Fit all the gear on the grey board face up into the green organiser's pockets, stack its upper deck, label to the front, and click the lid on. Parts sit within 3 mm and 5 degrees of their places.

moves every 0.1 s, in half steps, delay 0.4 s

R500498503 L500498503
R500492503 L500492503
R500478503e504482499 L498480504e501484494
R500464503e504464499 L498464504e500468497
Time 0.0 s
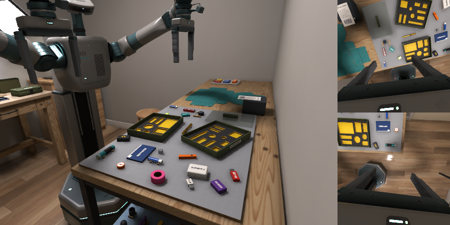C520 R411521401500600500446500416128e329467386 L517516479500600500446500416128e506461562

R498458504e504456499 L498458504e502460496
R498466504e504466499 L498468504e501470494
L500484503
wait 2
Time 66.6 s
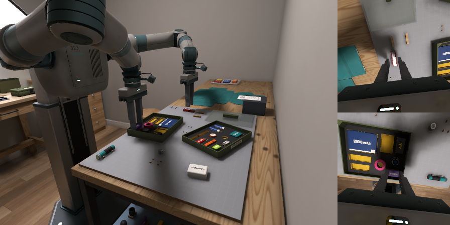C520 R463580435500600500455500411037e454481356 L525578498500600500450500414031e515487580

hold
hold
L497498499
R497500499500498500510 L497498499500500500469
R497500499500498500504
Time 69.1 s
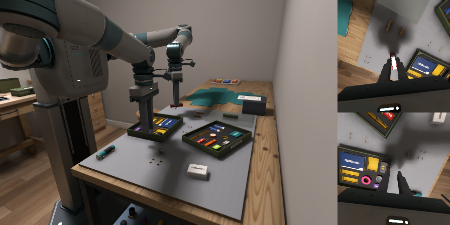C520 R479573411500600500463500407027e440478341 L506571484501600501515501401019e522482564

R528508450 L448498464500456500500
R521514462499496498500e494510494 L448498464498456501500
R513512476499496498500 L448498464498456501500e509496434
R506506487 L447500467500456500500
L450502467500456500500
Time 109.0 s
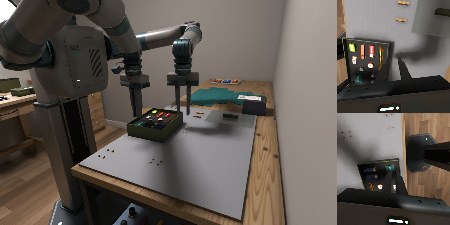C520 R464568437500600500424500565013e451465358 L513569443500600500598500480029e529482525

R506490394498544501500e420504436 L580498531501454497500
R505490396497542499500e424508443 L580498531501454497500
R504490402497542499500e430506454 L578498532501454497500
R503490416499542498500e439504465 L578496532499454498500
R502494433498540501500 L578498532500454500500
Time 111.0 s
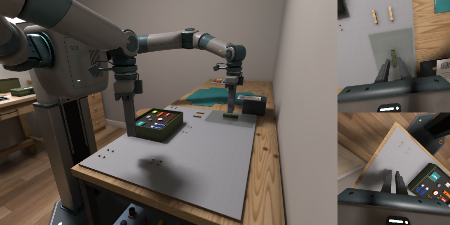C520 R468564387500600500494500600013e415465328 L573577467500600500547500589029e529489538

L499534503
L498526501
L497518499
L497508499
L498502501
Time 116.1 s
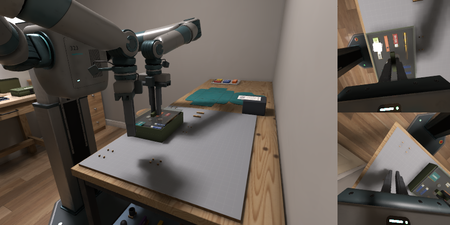C520 R468564387500600500494500600013e415465328 L484569444500600500590500456015e528480513

L498510501e500504496
L498510501
L499512503
L499516503
L499522503
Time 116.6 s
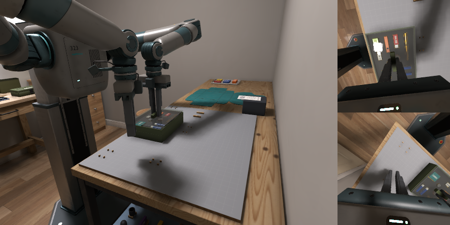C520 R468564387500600500494500600013e415465328 L484570445500600500590500456015e528481514

L499526503
hold
hold
L499516503
L499508503
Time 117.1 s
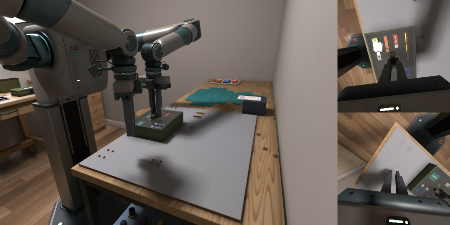C520 R468563387500600500494500600013e415465328 L484571444500600500590500456015e528481513

L499502503
L499496503
L499492503
L499490503
hold
hold
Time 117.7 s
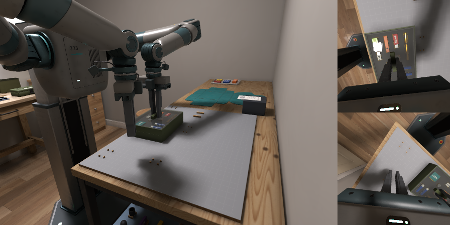C520 R468564387500600500494500600013e415466328 L484571444500600500590500456015e528481513

hold
hold
hold
hold
L498496501
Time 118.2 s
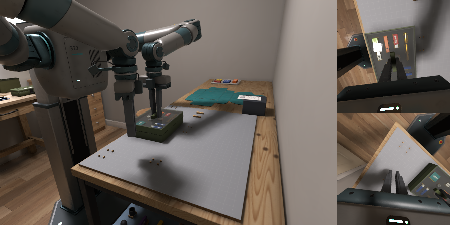C520 R468563386500600500494500600013e415465328 L484571445500600500590500456015e528481514

L498498501
L498500501
hold
L498498501500502500519
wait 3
L499496503
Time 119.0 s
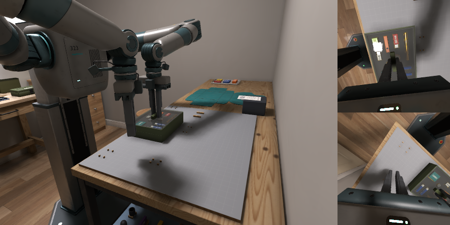C520 R468563387500600500494500600013e415465328 L484571444500600500590500456018e528481513

L498476504
L499452505
R498498501 L503428512e493450523
L511414526
L525412553
L538418578
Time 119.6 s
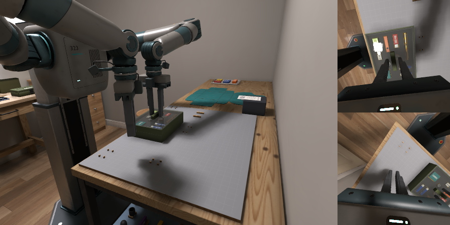C520 R468564387500600500494500600013e415465328 L484569445500600500589500455034e528480513

L547430598
L549444604e485482633
L544460592502500499500
L536474574
L524484551
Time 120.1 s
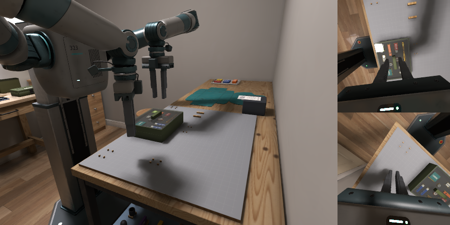C520 R468564386500600500494500600013e415465328 L489550455500600500589499455034e526469527

L515492533
L508496516
L502498508
hold
hold
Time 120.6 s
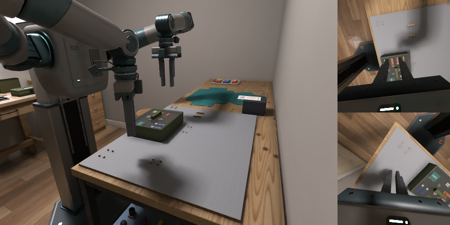C520 R468563387500600500494500600013e415465328 L497543472500600500589499455034e522467552

hold
hold
hold
hold
hold
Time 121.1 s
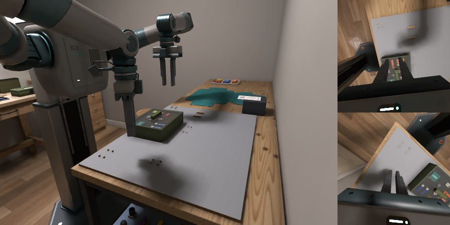C520 R468564387500600500494500600013e415465328 L498543474501600500589500455034e522467555

hold
hold
hold
hold
hold
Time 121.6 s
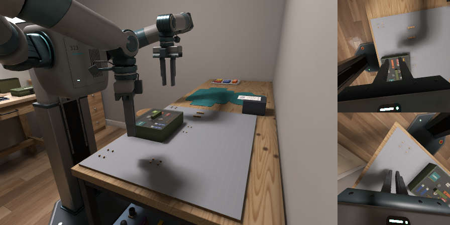C520 R468564387500600500494500600013e415465328 L498543474501600500589500455034e522467554

done
